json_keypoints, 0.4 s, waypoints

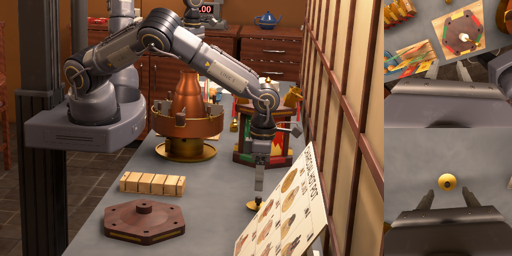R 572 -368 82, 0 0 -100, -2 -100 0, 72. L 285 409 261, 0 0 -100, -41 -91 0, 44. Base. Camera 560 -1842 651, -11 95 -28, 99 13 4
{"right": {"points": [571.7, -367.8, 201.6, 572.4, -321.9, 81.7, 570.8, -413.5, 81.6]}, "left": {"points": [284.2, 408.5, 381.4, 271.4, 379.6, 261.3, 297.7, 437.8, 261.4]}, "base": [0.0, 0.0, 0.000]}

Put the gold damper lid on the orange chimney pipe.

{"right": {"points": [573.0, -364.9, 148.6, 573.1, -334.0, 28.6, 572.5, -395.6, 28.6]}, "left": {"points": [284.3, 408.4, 381.4, 271.5, 379.5, 261.3, 297.9, 437.8, 261.4]}, "base": [0.0, -0.1, 0.000]}
